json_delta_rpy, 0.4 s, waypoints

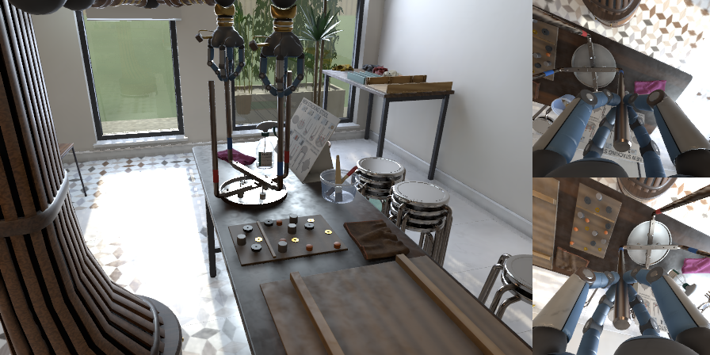R 681 2 430, 0 0 -100, 40 92 0, 14, tips 0 -18 177, 19 -1 176, 1 16 175, -15 -1 175. L 560 309 430, 0 0 -100, -92 40 0, 15, tips 0 19 178, 18 2 176, -1 -15 175, -16 2 176. Base. Camera 301 -1199 685, 24 88 -40, 96 -26 1

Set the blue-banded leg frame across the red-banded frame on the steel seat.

{"right": {"position": {"x": -0.1, "y": 0.1, "z": -9.6}, "rotation": {"roll": 0.0, "pitch": 0.0, "yaw": 0.1}, "grip": 0.00, "thumb": {"thumb_x": 0.5, "thumb_y": 9.5, "thumb_z": -4.5}, "index": {"index_x": -18.0, "index_y": 0.0, "index_z": -11.0}, "middle": {"middle_x": 1.7, "middle_y": -15.8, "middle_z": -9.9}, "ring": {"ring_x": 15.5, "ring_y": 0.1, "ring_z": -9.4}}, "left": {"position": {"x": -0.5, "y": -0.1, "z": -8.8}, "grip": 0.00, "thumb": {"thumb_x": 1.0, "thumb_y": -9.0, "thumb_z": -4.0}, "index": {"index_x": -21.5, "index_y": 1.0, "index_z": -13.5}, "middle": {"middle_x": 1.1, "middle_y": 11.8, "middle_z": -6.9}, "ring": {"ring_x": 16.9, "ring_y": 3.0, "ring_z": -10.9}}, "base": {"forward": -0.1, "left": 0.0, "turn_left": 0.0}}
